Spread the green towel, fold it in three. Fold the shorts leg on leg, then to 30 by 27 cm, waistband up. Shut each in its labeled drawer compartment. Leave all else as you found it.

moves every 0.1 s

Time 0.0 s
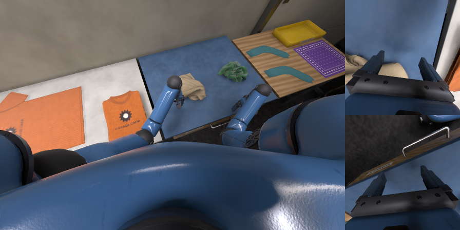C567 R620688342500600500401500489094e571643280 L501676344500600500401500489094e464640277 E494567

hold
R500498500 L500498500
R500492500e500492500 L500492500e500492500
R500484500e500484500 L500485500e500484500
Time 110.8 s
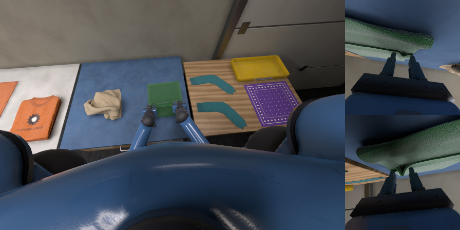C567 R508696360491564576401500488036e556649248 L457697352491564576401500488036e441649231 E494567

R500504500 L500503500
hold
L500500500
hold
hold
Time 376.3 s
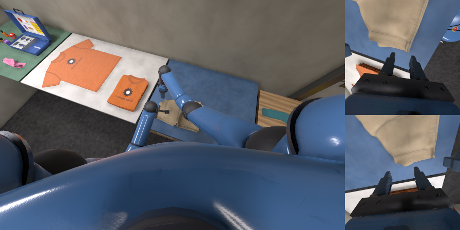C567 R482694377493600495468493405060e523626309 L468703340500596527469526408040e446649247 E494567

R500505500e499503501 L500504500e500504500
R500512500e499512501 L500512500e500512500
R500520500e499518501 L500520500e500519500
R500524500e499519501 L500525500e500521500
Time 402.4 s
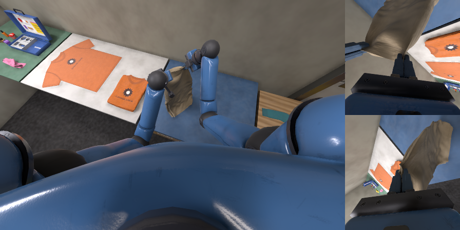C567 R516633386462583542545556430007e546636301 L488633366506572569408531476007e458644272 E494567

hold
hold
hold
R500499499
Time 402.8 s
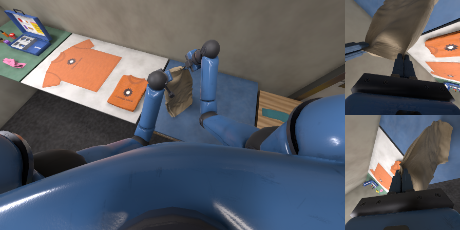C567 R516633386462583542545556431007e546637301 L488633366506572569408531476007e458644272 E494567

hold
hold
hold
R502493503502505501500 L501494508502504501500
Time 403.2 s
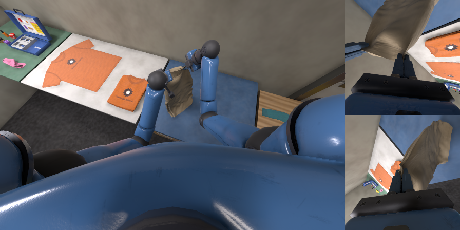C567 R516633386462583542545556431007e546637301 L488633366506572569408531476007e458644272 E494567

R505487506503510502500 L501488516504509501500
R506485507504511502500 L500485520504511501500
R506486507504510501500 L499486520504511502500
R506487507504510501500 L499487521504510502500
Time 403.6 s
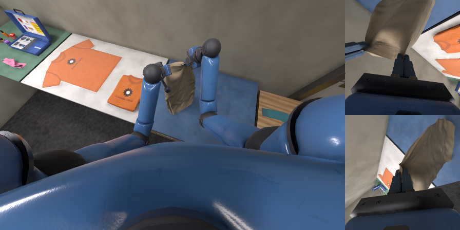C567 R519628389468579551533560428007e545636302 L488627374515568571405529492007e458641278 E494567

R506487508504511502500 L499487521504510501500
R506487507504511502500 L499487520504511501500
R506488507504510502500 L499488520504511501500
R505489508504510502500 L499490521504510501500
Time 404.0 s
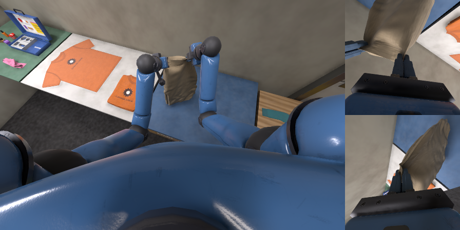C567 R521623393475575561520565427007e544636302 L487622384526565572404527510007e456638285 E494567

R505490508504511501500 L499490522504510502500
R505491508504511501500 L500491522504510502500
R505491509504511502500 L501492521504510501500
R505492509504510501500 L502493521504510500500
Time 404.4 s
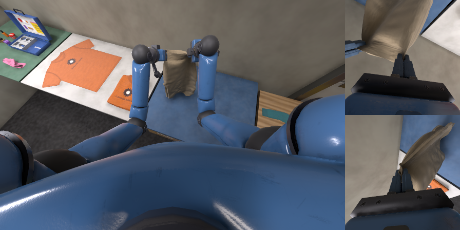C567 R524619397484571568506570428007e543635303 L488618394535561571407524526007e454634292 E494567

R504493510504510500500 L501493521503510500500
R504493510503510500500 L502493522503510500500
R503493511503509500500 L502493523504509500500
R502494512504509499500 L502494524504509500500
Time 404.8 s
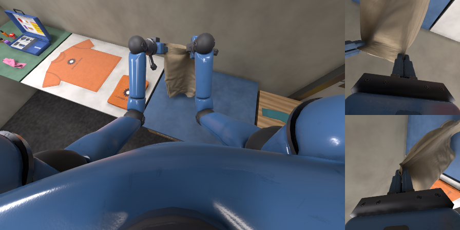C567 R525616402494568573496573432007e540634305 L489616404546558567412522541007e452628300 E494567

R502495513504510499500 L502495524503509499500
R502495513503510500500 L502495524503509499500
R501494513503509500500 L502495525503509500500
R500495514503509499500 L503496526503509500500
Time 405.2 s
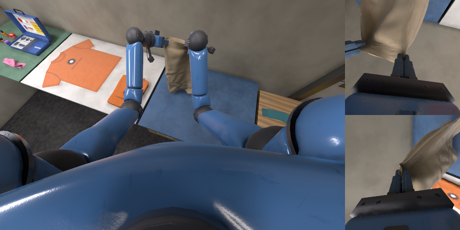C567 R526614408506565576487576436007e537631307 L490614416556554562419521555007e450620309 E494567

R500496514503509499500 L503497525503508500500
R500497511503507500500 L502497520503507500500
R500498507503505500500 L502498513502505499500
R500498502 L501499506
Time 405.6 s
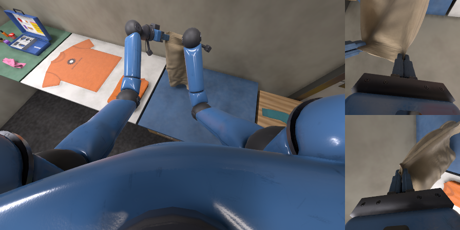C567 R526614413515562577480578441007e535629309 L491613425563552558426519564006e449612316 E494567

R500497499501501500500
hold
hold
L500499499
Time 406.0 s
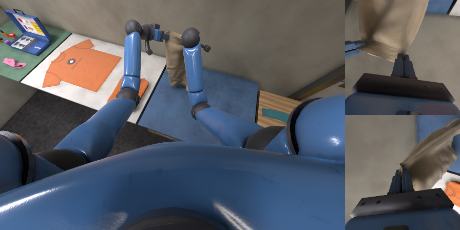C567 R526613414515561578480579442007e534629310 L491613426563551558426519564007e449611317 E494567

hold
hold
hold
R500499499
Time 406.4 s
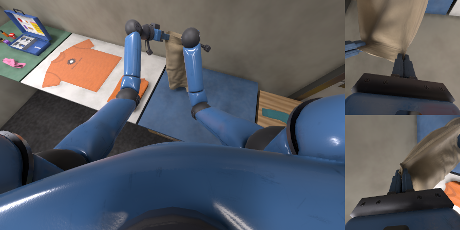C567 R526613414515561578480579442007e534629310 L491613425563552558426519564006e449611316 E494567

hold
hold
hold
hold
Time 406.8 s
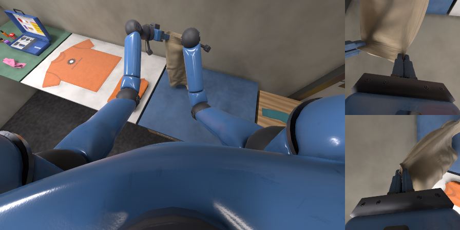C567 R526613414515561578480579442007e534629310 L491613425563552558426519564006e449611317 E494567

hold
hold
hold
hold
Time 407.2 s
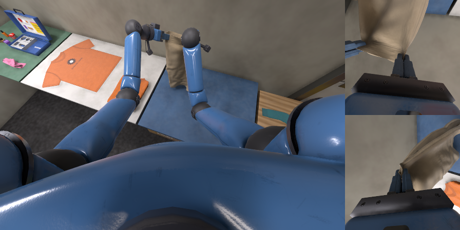C567 R526613414515561578480579442007e534629310 L491613425563552558426519564006e449611317 E494567

hold
hold
hold
hold
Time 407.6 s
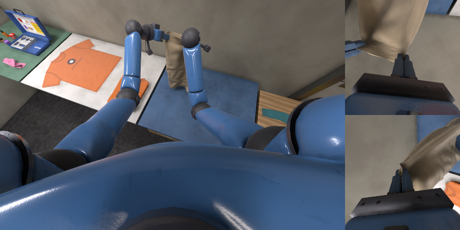C567 R526613414515561578480579442007e534629310 L491613425563552558426519564006e449611317 E494567

hold
hold
hold
hold
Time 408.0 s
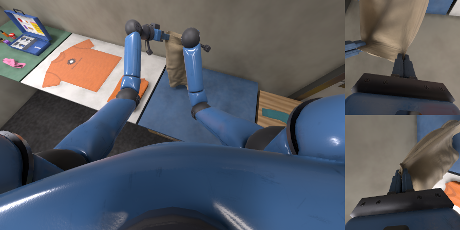C567 R526613414515561578480579442007e534629310 L491613425563552558426519564006e449611317 E494567

hold
hold
hold
hold
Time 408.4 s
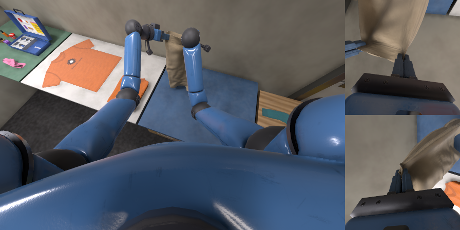C567 R526613414515561578480579442007e534629310 L491613425563552558426519564006e449611317 E494567

hold
hold
hold
hold
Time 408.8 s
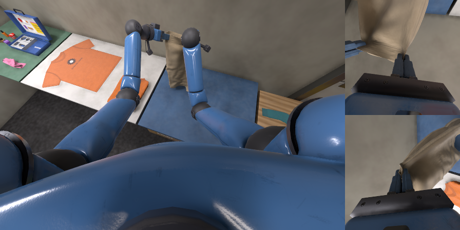C567 R526613414515561578480579442007e534629310 L491613425563552558426519564006e449611317 E494567

hold
hold
hold
hold
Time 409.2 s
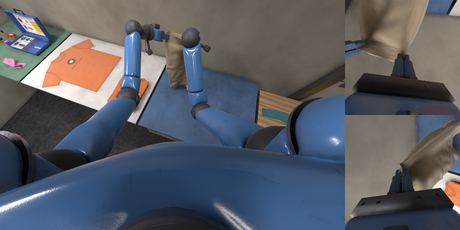C567 R526613414515561578480579442007e534629310 L491613425563552558426519564006e449611317 E494567

hold
hold
hold
hold
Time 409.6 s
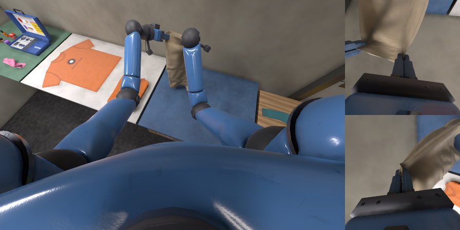C567 R526613414515561578480579442007e534629310 L491613425563552558426519564006e449611317 E494567

hold
hold
hold
hold
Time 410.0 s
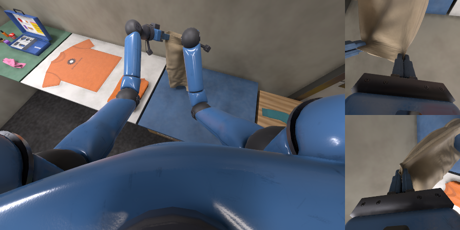C567 R526613414515561578480579442007e534629310 L491613425563552558426519564006e449611317 E494567

hold
hold
hold
hold
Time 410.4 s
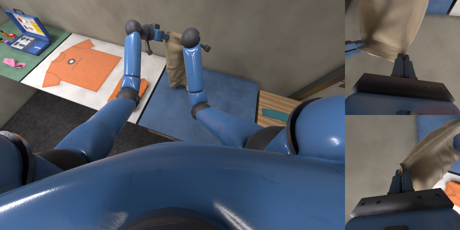C567 R526613414515561578480579442007e534629310 L491613425563552558426519564006e449611317 E494567

hold
hold
hold
hold
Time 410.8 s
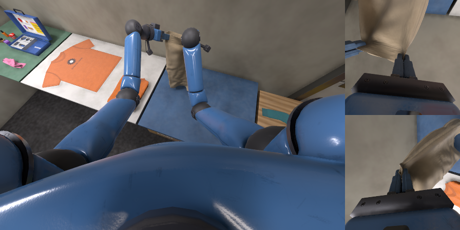C567 R526613414515561578480579442007e534629310 L491613425563552558426519564006e449611317 E494567

hold
hold
hold
hold
hold
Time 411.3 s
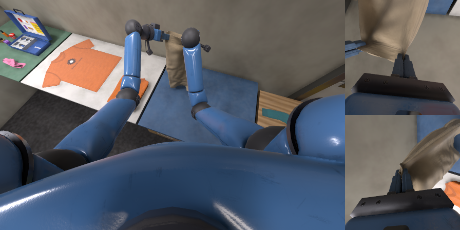C567 R526613414515561578480579442007e534629310 L491613425563552558426519564006e449611317 E494567

hold
hold
hold
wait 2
R503499505500498500500 L502499499500498501500
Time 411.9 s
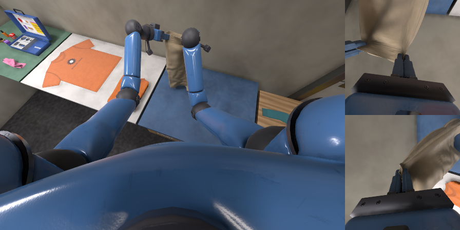C567 R526613414515561578480579442007e534629310 L491613425563552558425519564006e449611317 E494567

R505499512500495500500 L504499499500495501500
R508499517500492500500 L506500498500492500500
R510500519500489500500 L507501497500490500500
R509500518501489500500 L507500497501489500500
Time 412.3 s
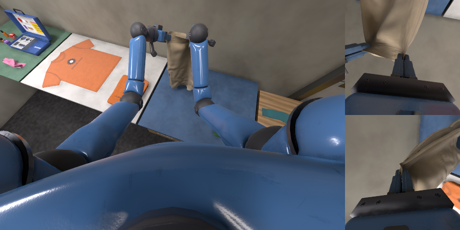C567 R529613421506562578487578439007e539627314 L493613425556552565419519555006e452614314 E494567

R507500516501489500500 L507500497501489500500
R504500512501488500500 L505501497500488500500
R503500509501488500500 L503502497500488500500
R502501506500489500500 L502502497500489500500
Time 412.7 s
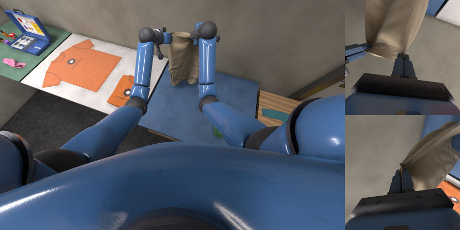C567 R531614428490561578500579438007e544625317 L495614424542552575409519538006e457619310 E494567

R501501504500489500500 L501502497500489501500
R500502502500488500500 L500502497500489501500
R499504500500489500500 L498504497500489500500
R498508496499493500500 L498509495499493500500
